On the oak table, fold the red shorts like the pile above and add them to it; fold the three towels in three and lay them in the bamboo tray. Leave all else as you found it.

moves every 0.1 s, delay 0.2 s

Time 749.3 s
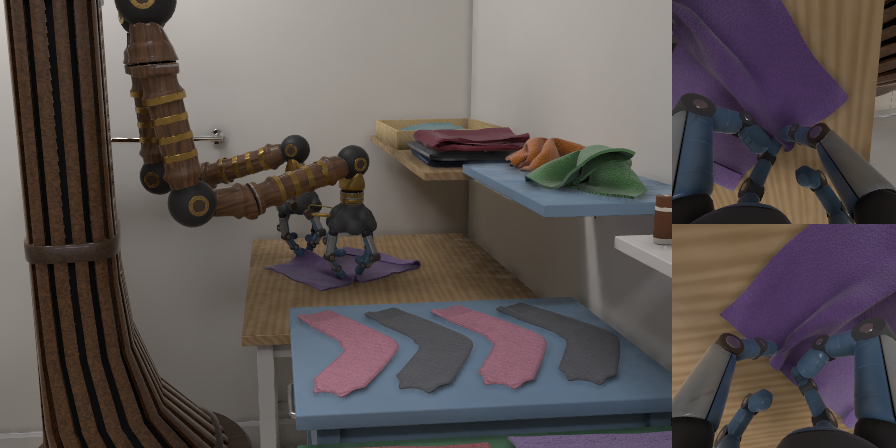C512 R507629721497600506577499564037t500473677i534500632m500529679r466500633e418574669 L474626766505600495423500436004t500507677i535500632m500483681r466500632e370575791

R499502500
R499501500
hold
hold
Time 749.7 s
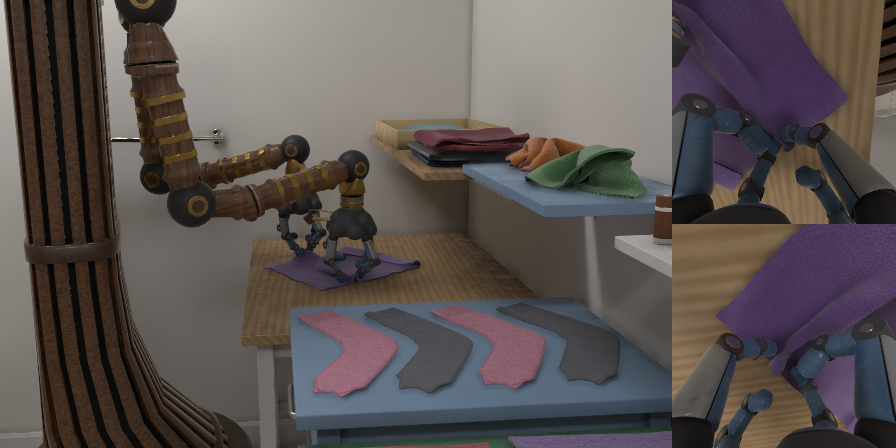C512 R507631721497600506577499564037t500473677i534500632m500529679r466500633e417574669 L474626766505600495423500436004t500507677i535500632m500483681r466500632e370575791

Rt500508502m500493500
Rt500506504
Rt500506504
Rt500509500m500493500
Rt500513497m500493500
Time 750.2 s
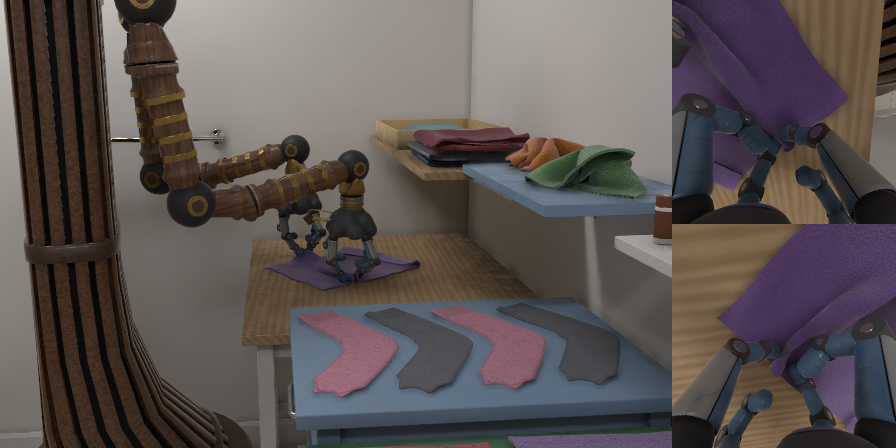C512 R507631721497600506577499564025t500479680i534500632m500524679r466500633e418574669 L474626766505600495423500436004t500507677i535500632m500483681r466500632e370575791

Rt500514495m500493500
Rt500510496m500493499
Rm500493499
Rm500492498
